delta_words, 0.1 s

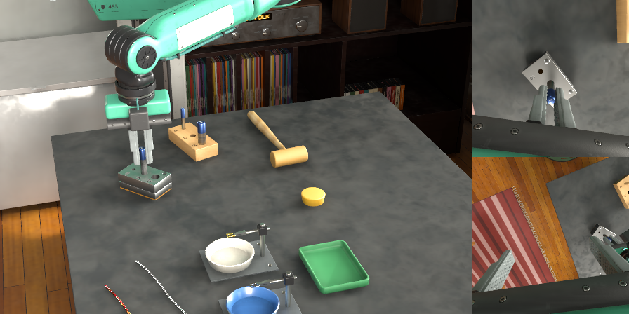R -397 426 1366, 0 100 0, 100 0 9, 110. L -182 693 1244, 1 100 3, 99 -1 15, 11. Camera 764, -1 49 87, 100 2 0

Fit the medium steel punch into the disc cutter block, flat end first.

R down 1 near 1 L down 5 away 1 tipnear 1 tipleft 1 close 11
